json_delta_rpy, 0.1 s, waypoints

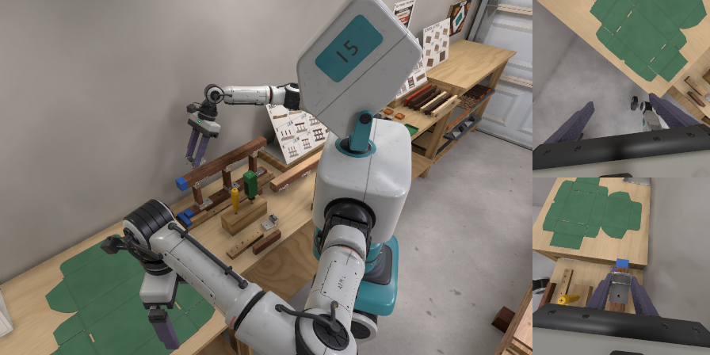R 642 -121 285, 23 44 -87, 88 -47 0, 43. L 346 455 383, 0 0 -100, 33 -94 0, 128. Base. Camera 63 718 1020, 25 -72 -64, -95 -32 -1

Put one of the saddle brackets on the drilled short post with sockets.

{"right": {"position": {"x": 0.8, "y": -0.1, "z": -28.7}, "rotation": {"roll": 0.0, "pitch": -0.3, "yaw": 0.0}, "grip": 0.25}, "left": {"position": {"x": -0.1, "y": 0.5, "z": 0.2}}}
